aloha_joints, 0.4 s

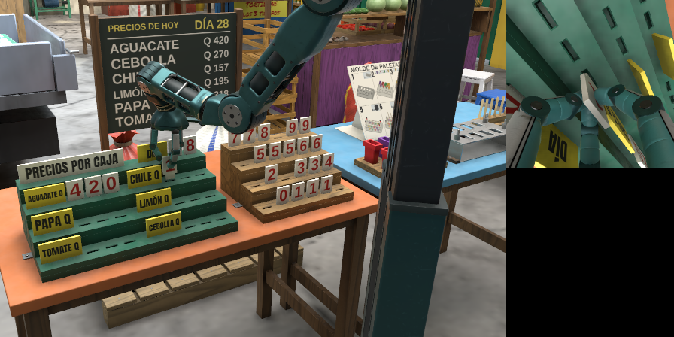R joints 21 29 77 -35 -104 -100, 487 -205 163, 3 11 -99, 36 93 12, 2, tips 0 -7 151, 12 7 152, -6 3 151. Torso joints 808. Base. Camera 60 1063 709, 14 -91 -39, -99 -16 2
[0.371, 0.504, 1.351, -0.602, -1.814, -1.741, 0.01, 0.000, -0.007, 0.151, 0.012, 0.007, 0.152, -0.006, 0.003, 0.151, 0.808, 0.000, 0.000, 0.000]

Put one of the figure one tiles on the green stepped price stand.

[0.368, 0.506, 1.280, -0.598, -1.766, -1.703, 0.02, 0.000, 0.005, 0.144, -0.009, -0.005, 0.139, 0.011, -0.007, 0.138, 0.808, 0.000, 0.000, -0.001]
